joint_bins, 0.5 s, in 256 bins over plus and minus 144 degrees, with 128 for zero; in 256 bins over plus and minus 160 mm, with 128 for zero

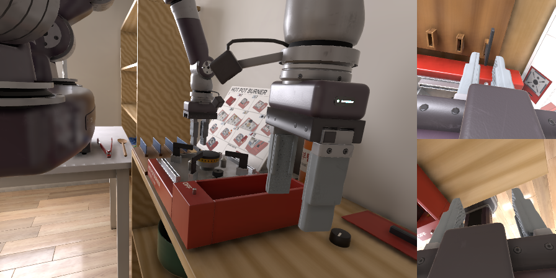R joints 23 2 44 103 0 31 -8, 350 -313 149, 0 0 -100, -26 -97 0, 69. L joints 1 38 12 105 1 25 89, 446 196 88, 0 0 -100, 100 0 0, 21. Torso joints 721. Base. Camera 158 -492 262, 41 88 -22, 91 -41 7

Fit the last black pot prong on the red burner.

128 128 128 128 128 128 128 187 128 132 130 126 128 125 128 57 128 128 128 128
